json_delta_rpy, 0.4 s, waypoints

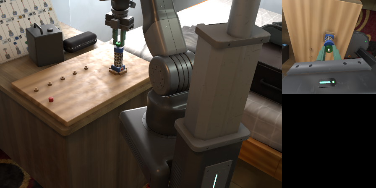R 563 -10 162, 0 0 -100, -78 -63 0, 23. Base. Camera -689 450 797, 75 -35 -55, -38 -92 6

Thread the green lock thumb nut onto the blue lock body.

{"arm": {"position": {"x": -0.1, "y": 0.5, "z": -1.3}, "rotation": {"roll": -0.1, "pitch": 0.1, "yaw": -50.7}, "grip": 0.00}, "base": {"forward": 0.0, "left": -0.1, "turn_left": 0.0}}
